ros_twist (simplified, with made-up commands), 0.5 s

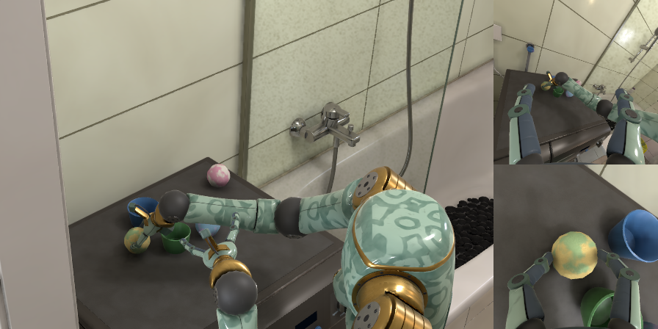R 542 -342 45, 55 -31 -78, -15 -95 27, 45, tips 0 -29 96, 0 26 97. L 337 -31 339, 37 -93 -7, -85 -37 39, 83, tips 0 50 96, 0 -49 97. Camera 185 1048 1223, 7 -82 -57, -99 -11 4

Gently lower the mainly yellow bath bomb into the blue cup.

right_twist: {linear: {x: 0.004, y: -0.044, z: 0.103}, angular: {x: 0.29, y: -0.10, z: -0.16}}
right_gripper: {position: 0.030}
right_thumb: {thumb_x: 0.000, thumb_y: 0.000, thumb_z: 0.000}
right_index: {index_x: 0.000, index_y: 0.000, index_z: 0.000}
left_twist: {linear: {x: 0.000, y: 0.000, z: 0.000}, angular: {x: 0.00, y: 0.00, z: 0.00}}
left_gripper: {position: 0.083}
left_thumb: {thumb_x: 0.000, thumb_y: 0.000, thumb_z: 0.000}
left_index: {index_x: 0.000, index_y: 0.000, index_z: 0.000}
